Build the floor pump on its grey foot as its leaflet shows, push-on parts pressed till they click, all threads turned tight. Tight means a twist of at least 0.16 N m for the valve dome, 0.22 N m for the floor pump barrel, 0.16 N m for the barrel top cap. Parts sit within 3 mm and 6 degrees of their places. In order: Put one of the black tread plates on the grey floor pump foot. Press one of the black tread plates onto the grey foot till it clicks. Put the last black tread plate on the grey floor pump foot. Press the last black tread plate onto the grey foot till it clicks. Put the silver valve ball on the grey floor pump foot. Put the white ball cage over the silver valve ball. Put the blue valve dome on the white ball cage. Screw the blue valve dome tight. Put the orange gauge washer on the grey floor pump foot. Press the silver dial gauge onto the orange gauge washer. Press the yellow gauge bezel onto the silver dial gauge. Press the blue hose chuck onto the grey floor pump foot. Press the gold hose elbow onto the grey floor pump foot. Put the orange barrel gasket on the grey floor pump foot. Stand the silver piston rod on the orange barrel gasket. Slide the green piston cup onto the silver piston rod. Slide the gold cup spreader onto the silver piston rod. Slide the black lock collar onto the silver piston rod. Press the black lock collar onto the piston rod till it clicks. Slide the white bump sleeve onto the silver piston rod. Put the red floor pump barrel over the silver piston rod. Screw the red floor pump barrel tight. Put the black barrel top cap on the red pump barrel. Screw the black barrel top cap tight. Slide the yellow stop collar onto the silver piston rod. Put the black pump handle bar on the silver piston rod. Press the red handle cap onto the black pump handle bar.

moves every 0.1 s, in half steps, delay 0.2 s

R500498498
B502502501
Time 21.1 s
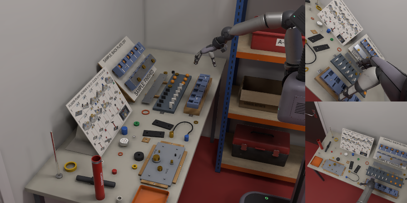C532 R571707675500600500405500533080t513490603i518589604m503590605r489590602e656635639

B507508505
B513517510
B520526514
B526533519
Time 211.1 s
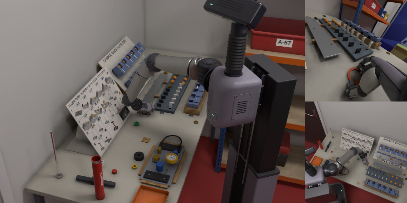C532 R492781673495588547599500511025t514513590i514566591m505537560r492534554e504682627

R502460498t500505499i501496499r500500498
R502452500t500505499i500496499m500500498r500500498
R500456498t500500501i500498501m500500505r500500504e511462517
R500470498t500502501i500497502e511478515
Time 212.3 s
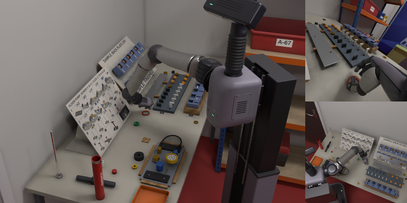C532 R492772672495588547599500511009t514523591i515553592m505537562r492534556e506672631

Rt499487508
Ri500506504
Rt500497502i500502501
hold
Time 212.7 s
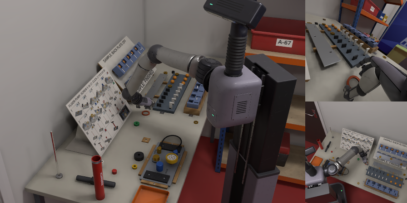C532 R492772672495588547599500511042t513502600i513577601m505537562r492534556e506672631

hold
R503506490t500503497i500495494
R503514482t500505496i500497498
R503526482t500506499i500495500m500500499r500500499
R503536488t500502496i500499497m500499500r500500499
R500540494t500501501i500496499
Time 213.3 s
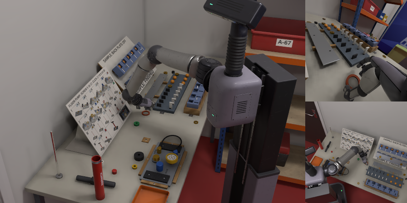C532 R492773671495588547599500511038t513505598i512574598m505537562r492534556e506673630

R500538498t500498498i500501497m500500501r500500501
R500528498t500500499i501500500
Rt500505499i500496499m500500498r500500499
Rt499500499i500501499m500500499r500500499
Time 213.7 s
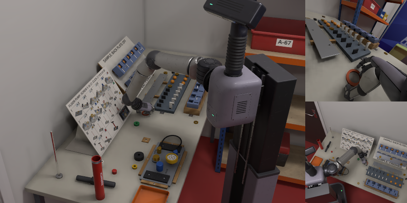C532 R492779670495588547599500511035t513506597i512571597m505536562r492534555e504678628

Rt498502497i499498495
Rt498504495i500497495m500500501r500500501
Ri500496497
Rt498506498i500496499
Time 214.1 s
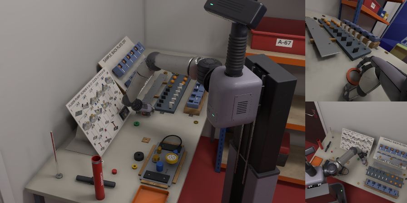C532 R492780670495588547599500511035t515506594i513571594m505536561r492534555e504680627

Ri500495500
Rt500505500i501495500
Rt500502500i500499500
Rt500505499i501497499m500500499r500500499
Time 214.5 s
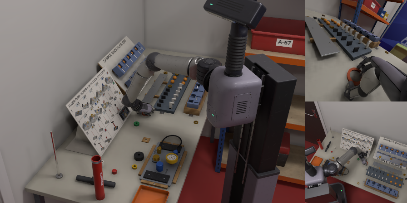C532 R492781670495588547599500511026t513512591i513566591m505536562r492534556e504680627

Rt500508499i501494498m500500497r500500497
Rt500508499i501492498
R502498498t500508499i501491498m500500497
R502492498m500500497r500500498
R502486498r500500498
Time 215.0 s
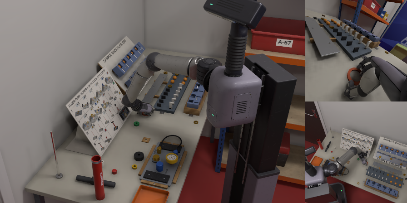C532 R492781670495588547599500511025t514513590i514565591m505536560r492534554e504680627

R502474498t501509498m500500497r500500498
R502466498t501507498i501495499r500500498
R502456498t500505499i500496500m500500498r500500498
R502456498t500499501i500498502m500500507r500500505
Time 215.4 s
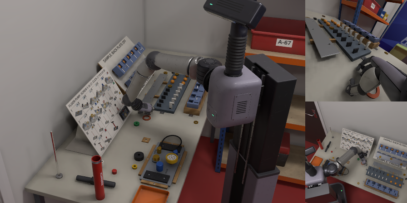C532 R492779670495588547599500511014t514520590i515557589m505537557r492534551e504679628

R500466498t500499502i500498503
Rt500501502i500497502
Rt500503501i500496501
Rt500504500i500495500
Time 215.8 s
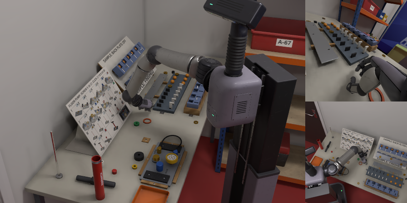C532 R492773670495588547599500511010t514523590i515554591m505536561r492534554e505672629

Rt501504500i501495500
Rt500498500i500501500
Rt499489499i498514499
Rt498482502i497523502
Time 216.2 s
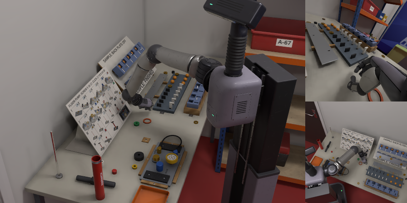C532 R492772670495588547599500511003t514526591i515549592m505536562r492534555e506672630

Rt499482508i498525509
Rt499484510
hold
hold
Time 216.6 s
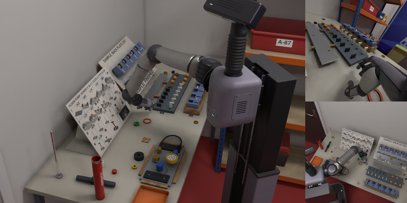C532 R492772670495588547599500511030t513511594i512570596m505537562r492534555e506672630

Rt500498500
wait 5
R502496498
hold
hold
hold
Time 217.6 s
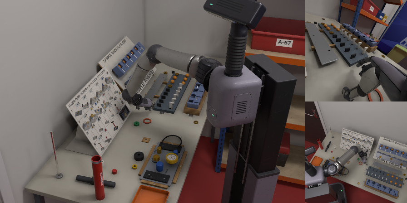C532 R492772670495588547599500511044t513500600i513578601m505537562r492534555e506672630

R503496478500508500500t500501499i500498498
R504492456500516500500t500505494i500495494
R506488430500526500500t500504500i500496500m500500499
R509486416500532500500t500501498i500498497m500500499
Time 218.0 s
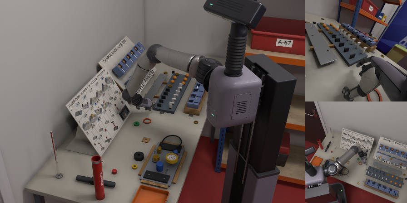C532 R492772669496588547600500510043t513501600i513577601m505537562r492534555e506671630

R509492412500534500500t500501500i500498499m500500499
R510502420500532500500t500506499i500494498m500500499r500500499
R507518442500522500500t500501499i500501500m500500501r500499500
R506530466t500503500i500497500m500500499r500500499
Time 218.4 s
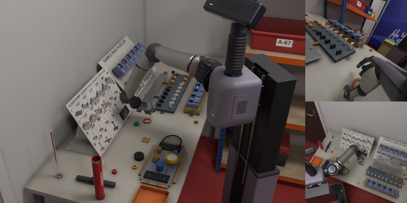C532 R494771656504588547600500492037t513505597i513572597m505537562r492534555e504669628

R503528484t500498498i500503499m500500501r500500501
R502520494t500501500i500499499r500501500
Rt500505500i500495499m500500498r500500498
Rt500499498i500502499m500500501r500500501
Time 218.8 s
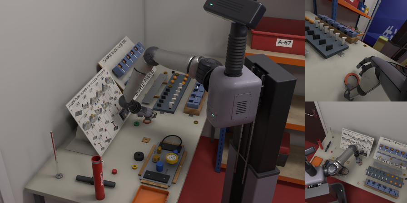C532 R494774651507588547599500485033t513507597i513570596m505537561r492534555e502672625

Rt500497498m500500501r500500501
hold
hold
R500510500
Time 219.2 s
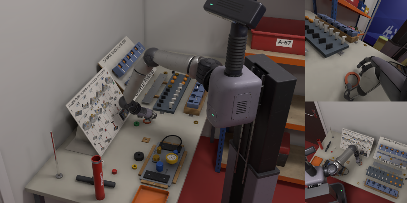C532 R494776651507588546599500485035t513507595i513572595m505536562r492534555e502674625

R500520500
R500528498
R500528498
R502520498
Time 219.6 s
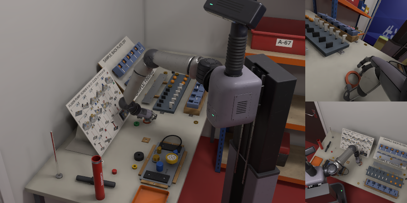C532 R494777651507588546599500485036t513506595i513573595m505537562r492534556e501675624

R500512498
R502508500
R502508500i499500501
R502508500t499505497i500494497
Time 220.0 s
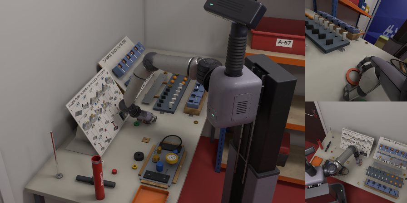C532 R494780651507588547599500485036t514505594i513573595m505537562r492534556e501678623

hold
Rt498505497
Rt498504499i499496500
Rt499504499i500495500
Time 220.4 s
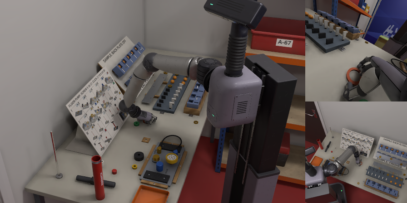C532 R494781651507588546599500485030t515509591i514568592m505537562r492534556e501679623

Rt499506500i500495500
Rt499502500i500499500
R500502500t499503499i500497499m500500499r500500499
R500498500t499504499i500496499m500500498r500500498
R500492498m500500497r500500497
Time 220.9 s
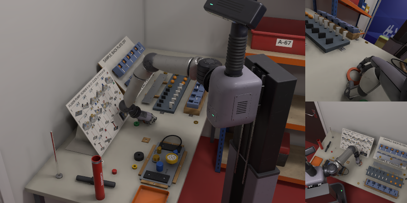C532 R494781651507588546599500485025t514513591i513566591m505537562r492534556e501679623

R502482498m500500497
R502470498t500503500r500500498
R502460500i501495499m500500498
R502454498t501504499i501494499m500500498r500501498e513460521
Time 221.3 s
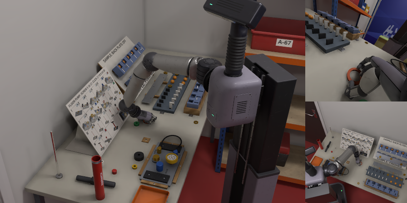C532 R494780651507588546599500485024t513514590i513565591m505537559r492534553e501678623

R502458500t501506499i501493499m500500498
R502470498t500505499i500495499m500500497r500500498
R500482498t499504499i500496499r500500498
Rt500504499
